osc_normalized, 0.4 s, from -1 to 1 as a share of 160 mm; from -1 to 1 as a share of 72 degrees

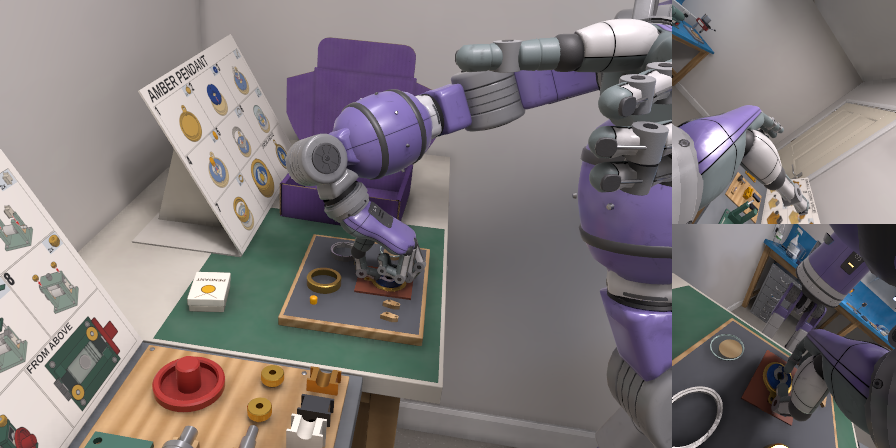R 446 -113 21, -4 1 -100, -98 18 4, 9, tips 17 29 107, 18 64 108, 6 43 69, -10 41 61. L 434 349 458, 93 36 -2, 36 -93 -3, 96, tips 15 12 123, 21 -106 124, 4 -106 125, -13 -107 122. Base. Camera 536 660 540, -1 -88 -48, -100 -2 5

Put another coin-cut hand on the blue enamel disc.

[0.000, 0.000, 0.000, 0.000, 0.000, 0.000, 0.78, 0.001, -0.016, 0.003, -0.001, 0.024, 0.005, 0.000, 0.000, 0.000, 0.000, 0.000, 0.000, 0.000, 0.000, 0.000, 0.000, 0.000, 0.000, -1.00, 0.000, 0.000, 0.000, 0.000, 0.000, 0.000, 0.000, 0.000, 0.000, 0.000, 0.000, 0.000, 0.000, 0.000, 0.000]
